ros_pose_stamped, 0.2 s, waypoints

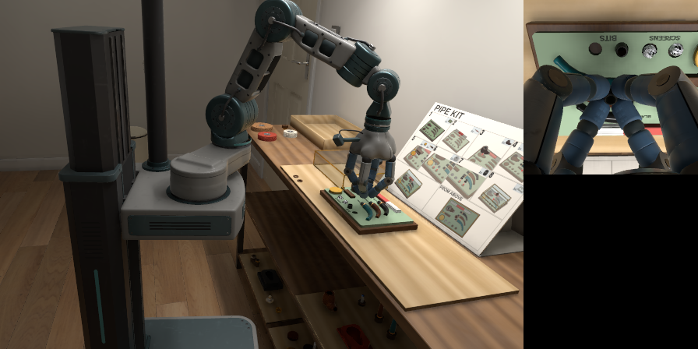R 478 -29 85, 1 0 -100, 58 81 1, 11, tips 0 -15 157, 14 0 157, 0 15 157, -15 0 157. Base. Camera 99 -904 474, 12 92 -37, 99 -10 6
pose: {position: {x: 0.4780, y: -0.0286, z: 0.0854}, orientation: {x: 0.304, y: 0.953, z: 0.002, w: 0.003}}
gripper: {position: 0.0105}
thumb: {thumb_x: 0.0000, thumb_y: -0.0146, thumb_z: 0.1569}
index: {index_x: 0.0143, index_y: 0.0000, index_z: 0.1573}
middle: {middle_x: 0.0000, middle_y: 0.0149, middle_z: 0.1570}
ring: {ring_x: -0.0148, ring_y: 0.0000, ring_z: 0.1569}
base: {forward: 0.0000, left: 0.0000, turn_left: 0.000}

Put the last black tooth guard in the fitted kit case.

pose: {position: {x: 0.4547, y: -0.0462, z: 0.0803}, orientation: {x: 0.305, y: 0.952, z: -0.001, w: -0.001}}
gripper: {position: 0.0083}
thumb: {thumb_x: 0.0000, thumb_y: -0.0143, thumb_z: 0.1573}
index: {index_x: 0.0129, index_y: 0.0000, index_z: 0.1562}
middle: {middle_x: 0.0000, middle_y: 0.0137, middle_z: 0.1560}
ring: {ring_x: -0.0145, ring_y: 0.0000, ring_z: 0.1559}
